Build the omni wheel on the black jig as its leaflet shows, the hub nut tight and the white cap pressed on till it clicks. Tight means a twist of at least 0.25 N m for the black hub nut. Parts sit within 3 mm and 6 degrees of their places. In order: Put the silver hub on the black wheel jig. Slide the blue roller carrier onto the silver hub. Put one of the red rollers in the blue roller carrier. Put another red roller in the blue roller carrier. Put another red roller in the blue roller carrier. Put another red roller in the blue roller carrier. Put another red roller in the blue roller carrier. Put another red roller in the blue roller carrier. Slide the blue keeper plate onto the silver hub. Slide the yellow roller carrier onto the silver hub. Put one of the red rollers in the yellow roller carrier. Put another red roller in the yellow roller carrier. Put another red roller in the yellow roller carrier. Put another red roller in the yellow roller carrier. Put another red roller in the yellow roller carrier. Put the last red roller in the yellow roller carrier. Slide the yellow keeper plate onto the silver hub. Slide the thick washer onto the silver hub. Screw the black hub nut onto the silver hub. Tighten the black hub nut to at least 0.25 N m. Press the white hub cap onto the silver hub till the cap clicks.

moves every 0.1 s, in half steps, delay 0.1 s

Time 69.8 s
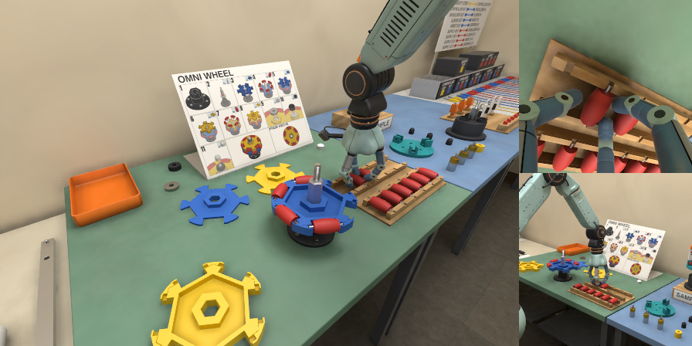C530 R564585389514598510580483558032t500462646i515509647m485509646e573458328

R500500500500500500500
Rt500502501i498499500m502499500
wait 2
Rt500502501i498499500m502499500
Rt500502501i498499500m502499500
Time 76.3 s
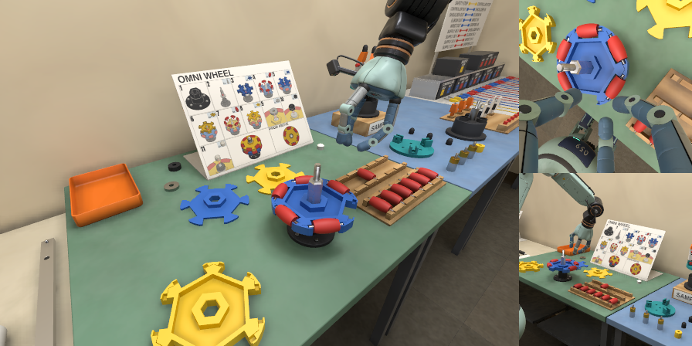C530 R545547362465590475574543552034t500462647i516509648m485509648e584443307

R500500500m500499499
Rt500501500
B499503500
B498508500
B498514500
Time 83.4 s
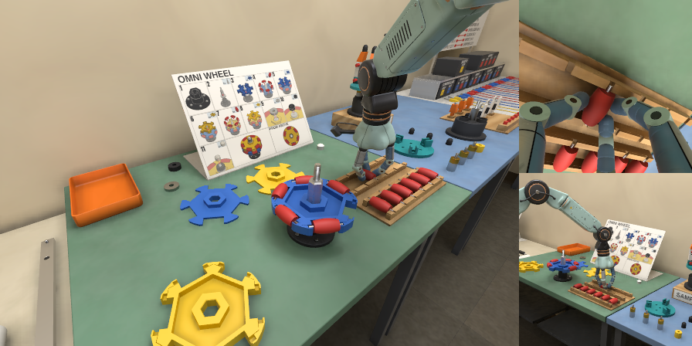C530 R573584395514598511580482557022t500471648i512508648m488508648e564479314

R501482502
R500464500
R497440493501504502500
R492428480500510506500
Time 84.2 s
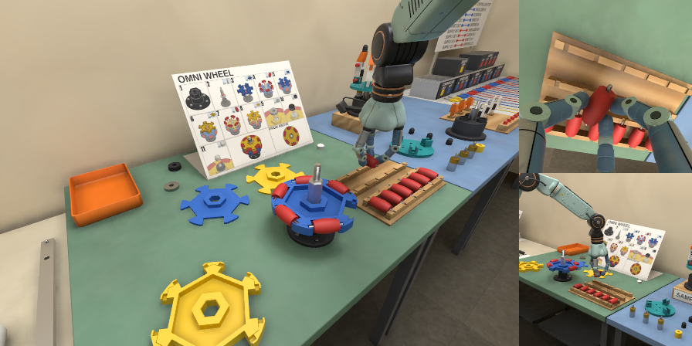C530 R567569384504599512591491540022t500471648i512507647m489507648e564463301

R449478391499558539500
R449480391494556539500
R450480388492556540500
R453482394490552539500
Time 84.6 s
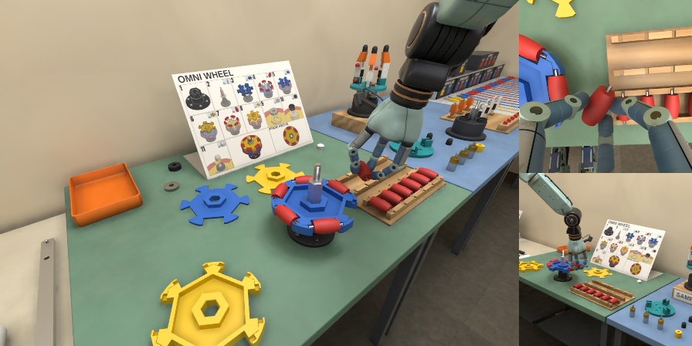C530 R554563357479596517597522494022t500471648i512507647m489507648e563446278

R457494405488546535500
R466512427488536529500
R480528461492520518500
R493532488
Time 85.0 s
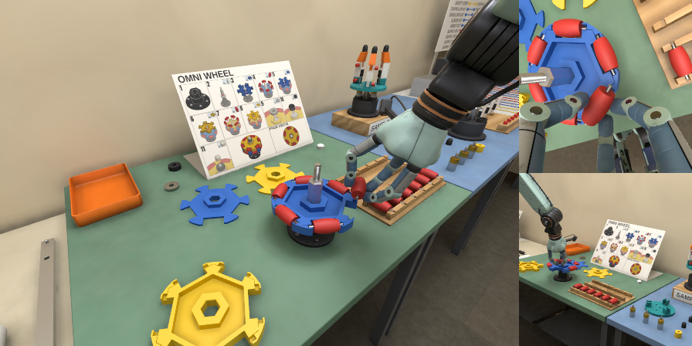C530 R546563340464591519584540465022t500471648i512507647m489507648e563443269

R499522498
R500508500
hold
hold
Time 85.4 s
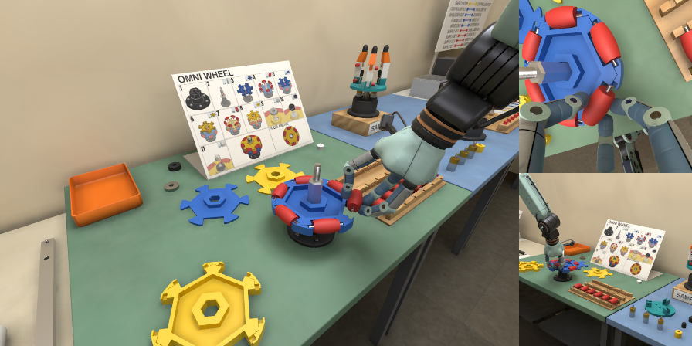C530 R545567339462590519582543462022t500471648i512507647m489507648e563444272

R500502500496498502500
R500506500494498502500
R501510502
R498512501498500501500
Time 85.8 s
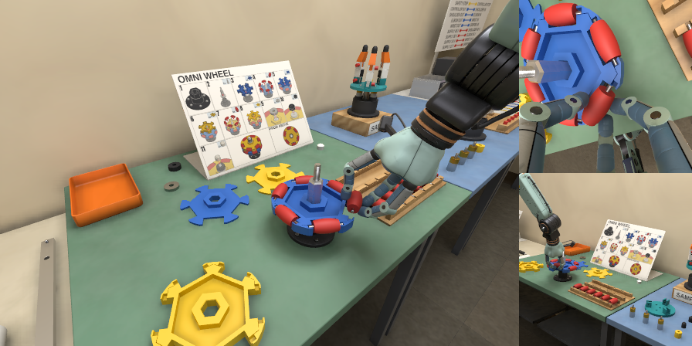C530 R545568339461591517582542462022t500471648i512507647m489507648e564444273

R498514501
R500514500
R500512500
R500510500
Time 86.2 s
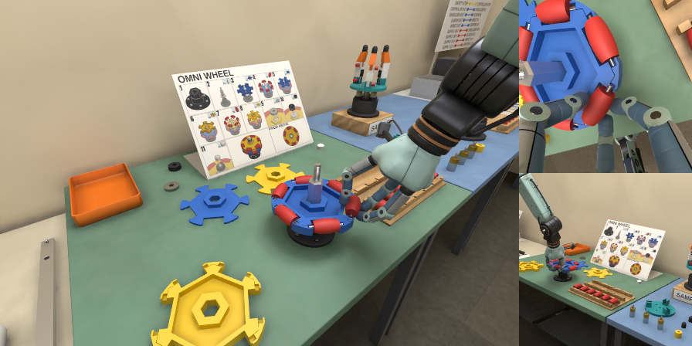C530 R545571339461591516582542462022t500471648i512507647m489507648e563446276

R500508500
hold
hold
hold
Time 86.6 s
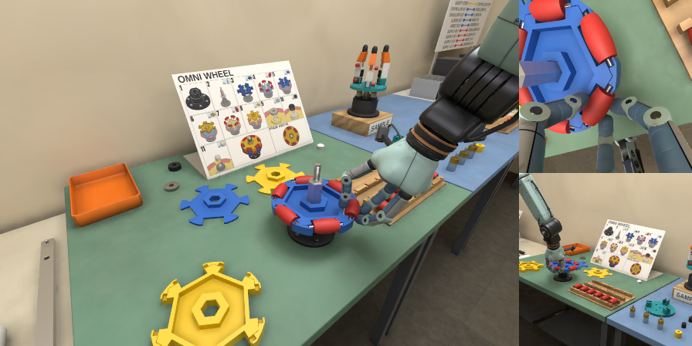C530 R545572339461591516582542462022t500471648i512507647m489507648e563446277

Rt500498499i502501500m498501500
hold
Rt500498499
Rt500497499i502501500m498501500
Rt500496500i501500500m499500500
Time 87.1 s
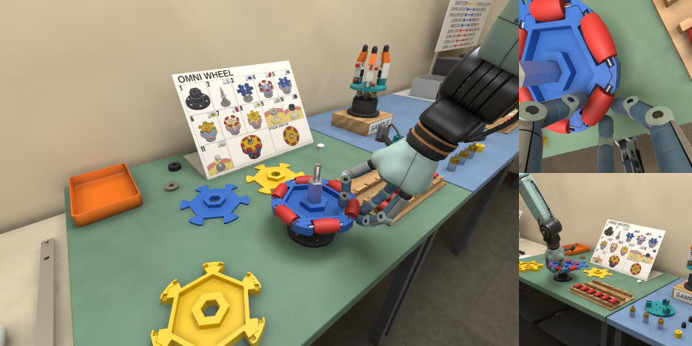C530 R545573339461591516582542462026t500469647i513508647m487508648e563446277

Rt500494501i500499500
Rt500495501i500500499
Rt500497500
hold
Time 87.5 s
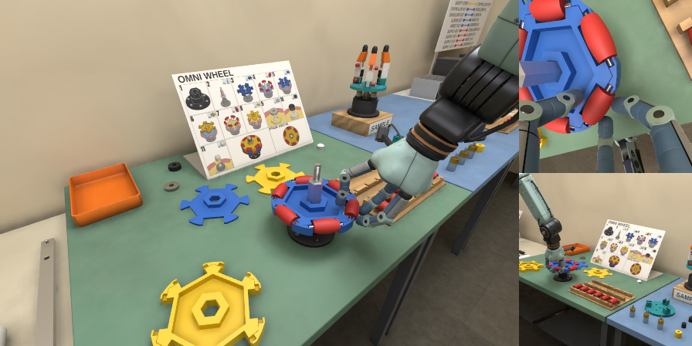C530 R545572339461591516582542462031t500463647i514508647m486508648e563446277

Rm500500499
Rm499500500
hold
R502498499t500506499i514508500m486508499
R507490497t500499499i520511500m480511499
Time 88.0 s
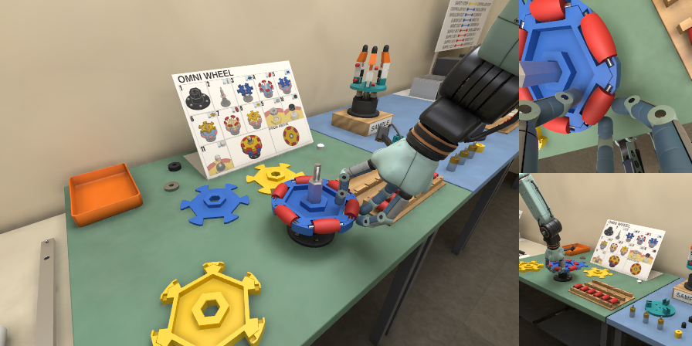C530 R545572339461591516582542462032t500462647i514509646m485508647e563446277

R513478495m483510499
R513458495
R507436497
R497412499501496497500
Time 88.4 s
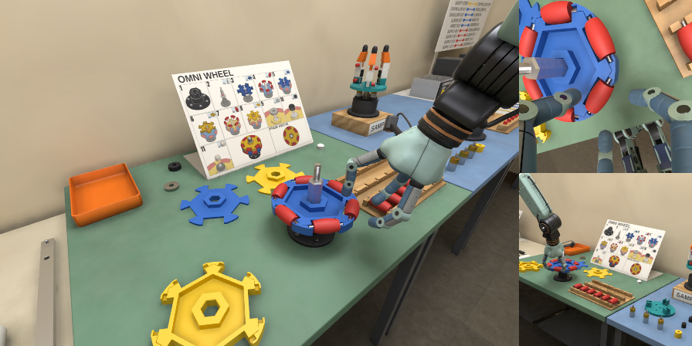C530 R547566338461591516582542462061t500461646i533519646m467519646e564444273

R488396503503488497500
R464418506511466489500
R438444512518440482500
R422474516523424478500
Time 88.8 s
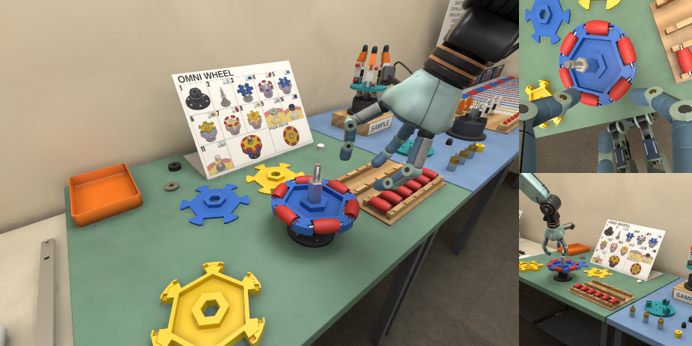C530 R540546339465592514592537487062t500461646i534519646m466519646e563439258

R419492518524420479500
R418500516522420480500
R418500516522418480500
R421500519518418482500
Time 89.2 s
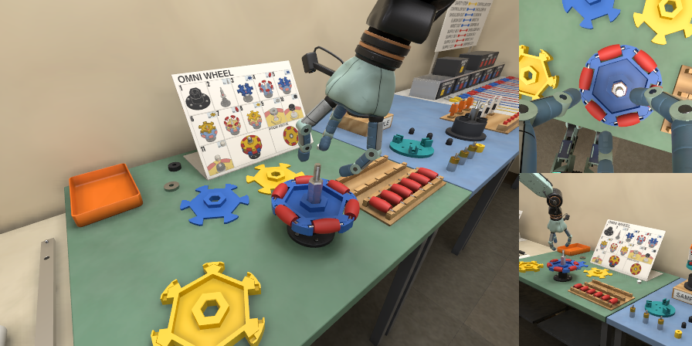C530 R525545342472595512589521541062t500461646i534519646m466519646e560441262

R423500523517416482500
R423500529517416482500
R426500530515416483500
R427500532513416484500
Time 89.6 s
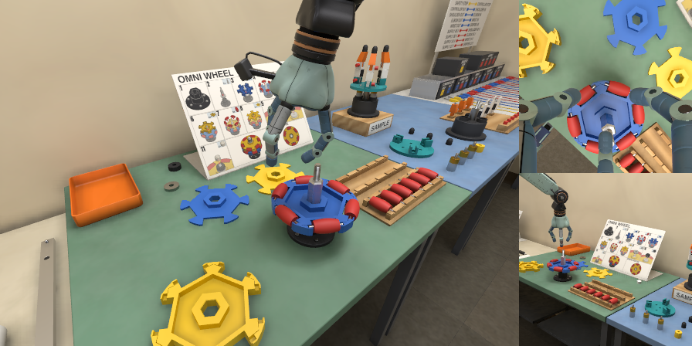C530 R508545347480598508548502588062t500461646i534519646m466519646e554445270

R428500536511416485500
R430502541509416485500
R432502545507414486500
R433502547505414487500
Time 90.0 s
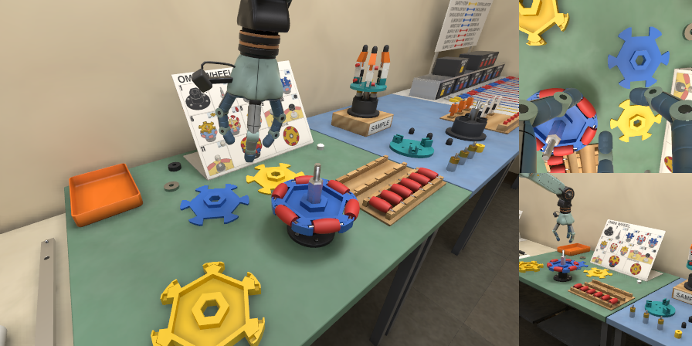C530 R493545355488599505486493599062t500461646i534519646m466519646e544453280

R432502549504414488500
R432504551502414488500
R434514550500414489500
R446550543501428491500
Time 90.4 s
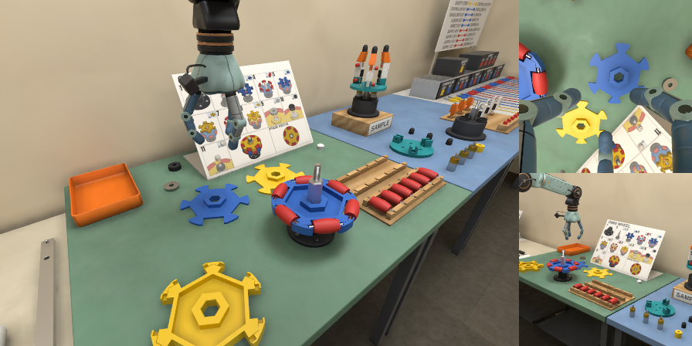C530 R479545366496600501428496570062t500461646i534519646m466519646e532469293

R460584534500446494500
R477596518499470498500
R490594508500488500500
R498568501
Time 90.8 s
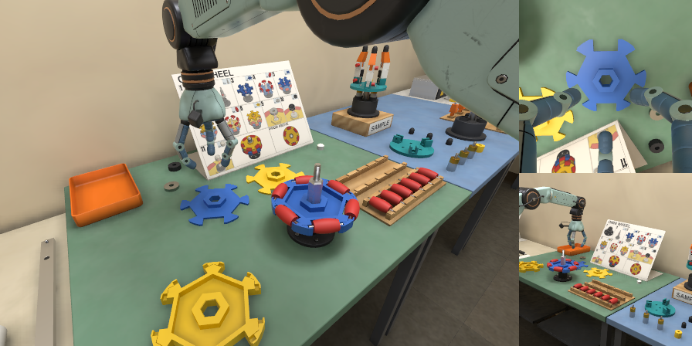C530 R471563372500600499409501541062t500461646i534519646m466519646e523490303

R500546500
R500522500
R502508499
hold
